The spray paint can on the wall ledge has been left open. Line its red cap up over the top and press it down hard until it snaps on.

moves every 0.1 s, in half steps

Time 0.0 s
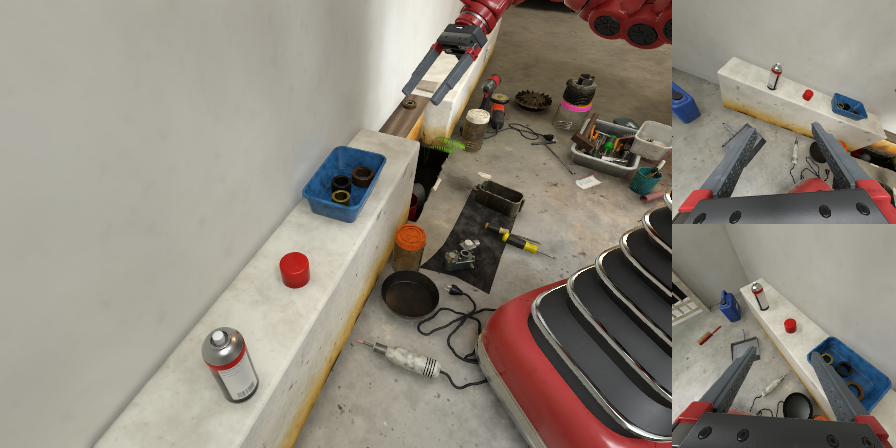C544 R539585423440565454457522587080e625550435 L576578286428559536516463592080e674541273

R502498499 L502498499
R491502492501500502500
R473508481501500504500
R447516464504500507500
R426524450506498511500
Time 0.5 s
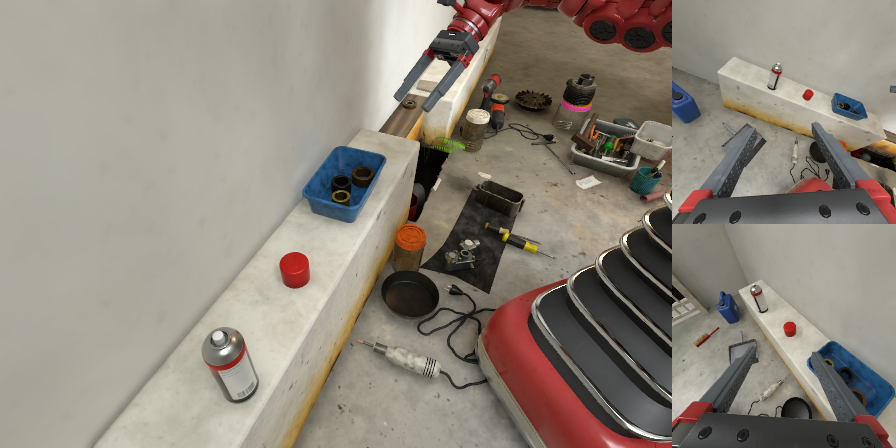C544 R533588419438564454456520588080e622551433 L576578286428559536516463592080e674541273

R412528442508498512500
R407530439509498514500
R407528437509500514500 L501498502
R407530437507500515500
R405528438507500515500
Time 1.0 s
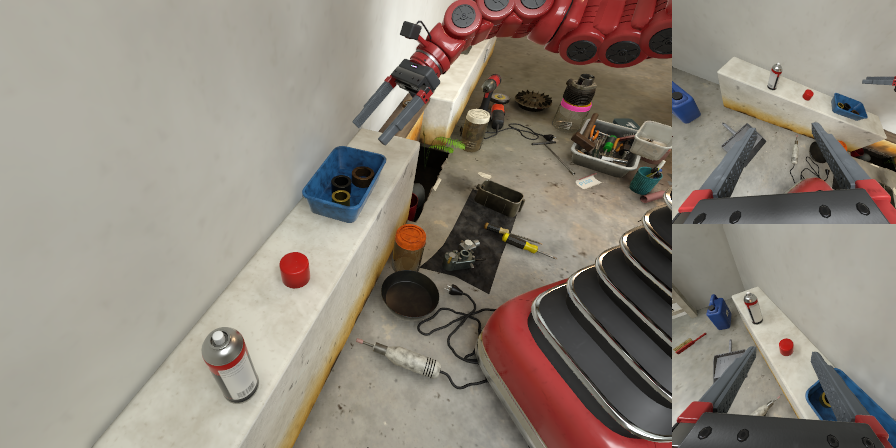C544 R512595405433560456453511587080e608557425 L576578286428559536516463592080e674541273

R405528438507500515500
R412528440509502514500
R422526445508502512500
R435522453507500510500
R446514467505500509500
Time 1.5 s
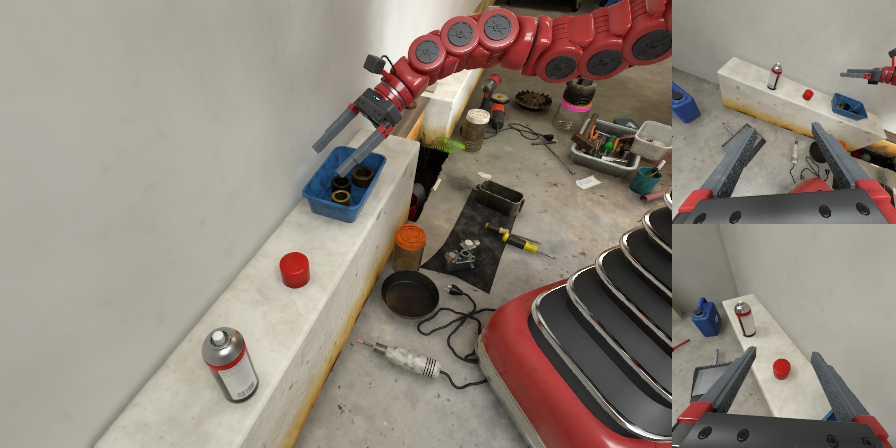C544 R494601393428555458451502587080e593561414 L576578286428559536516463592080e674541273

R466510477504500505500
R484504488503502503500
hold
hold
hold
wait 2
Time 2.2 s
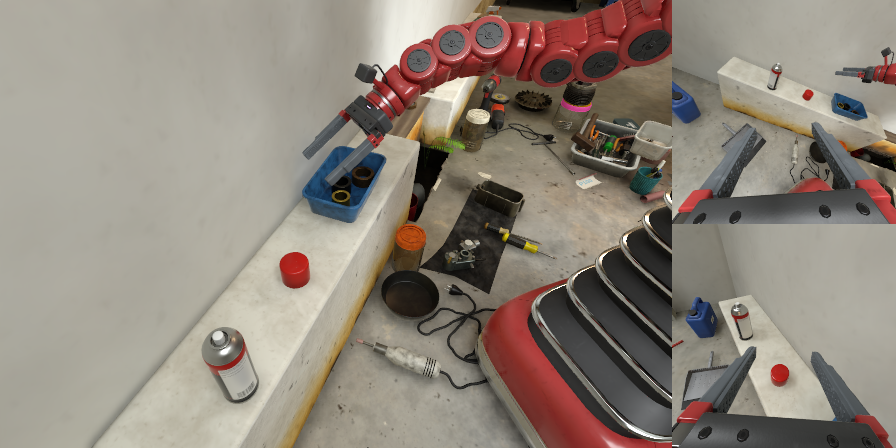C544 R490603391427555460452500588080e590561411 L576578286428559536516463592080e674541273

R503496501
R503494503 L502498499
hold
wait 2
R500498500
R500504500e500504506 L503504501e500508500
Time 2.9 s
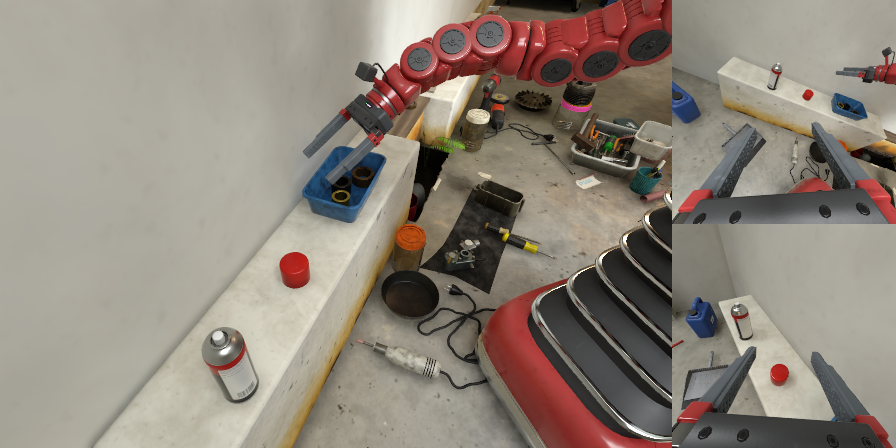C544 R490602391427555460452500588080e590561412 L576578286428559536516463592080e674541273

R502514499e500514506 L503514501e500518500
R502528499e500528506 L502528499e500532500
R502540499e500542500 L500540500e499542498
R502552499e499552498 L500552500e499552498
R503562501e499558496 L501562502e500556500
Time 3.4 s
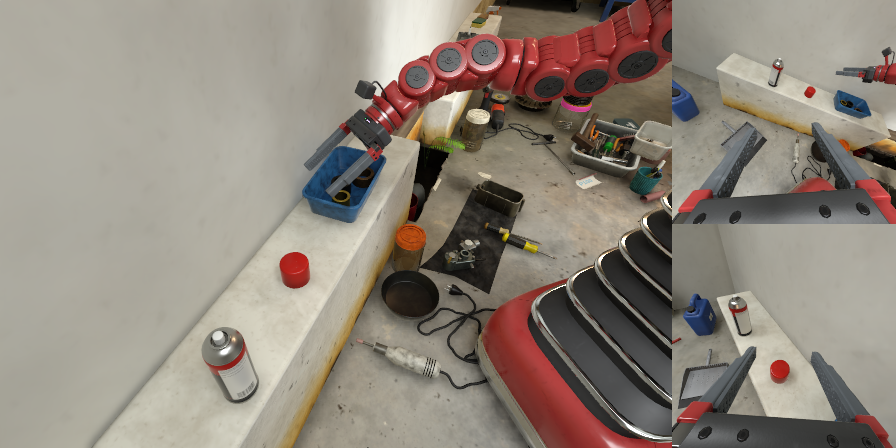C544 R490611391427555460452500588080e590568413 L576587286428559536516463592080e674548273

R502560499e499556498 L502560499e501556502
R500554500e497552499 L502554499e500554500
R500548500e498550501 L502550499e500552500
R501548502e500552500 L502550499e500550500
R503550501e500552500 L502550499e500552500
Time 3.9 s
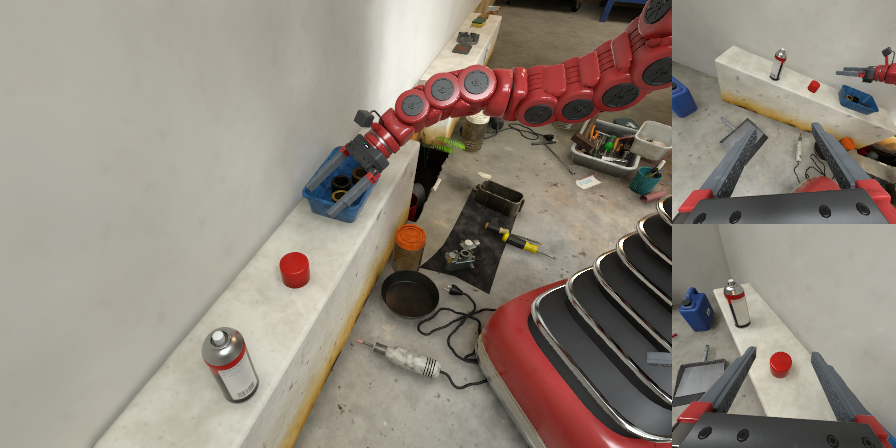C544 R490624391427555460452500588080e590580412 L576599286428559536516463592080e674561273

R502550499e500552500 L502550499e499552498
R502550499e500552500 L500550500e500552500
R500550500e500552500 L501550502e499552498
R501550502e500552500 L500548500e500552500
R500550500e499552498 L502550499e500552500
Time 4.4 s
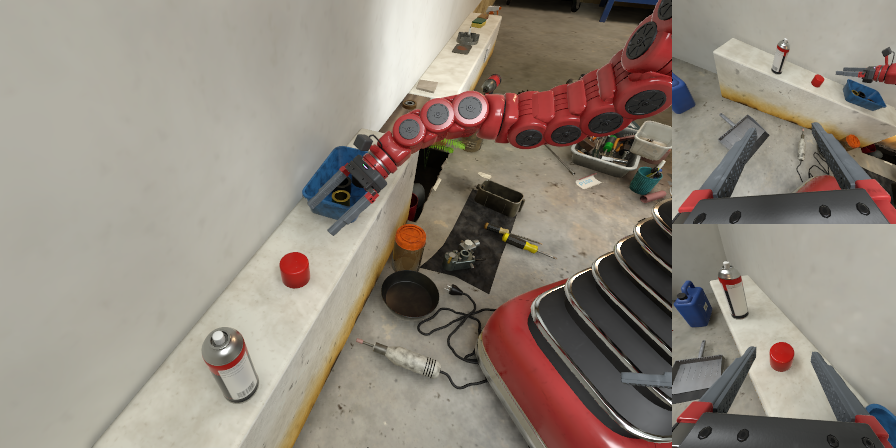C544 R490636391427555460452500588080e590592412 L576611286428559536516463592080e674572273

R502548499e500552500 L502548499e500550500
R502550499e500552500 L503552501e500552500
R502548499e500552500 L502548499e500550500
R500548500e500552500 L502548499e500550500
R501544502e500550500 L500544500e499550498
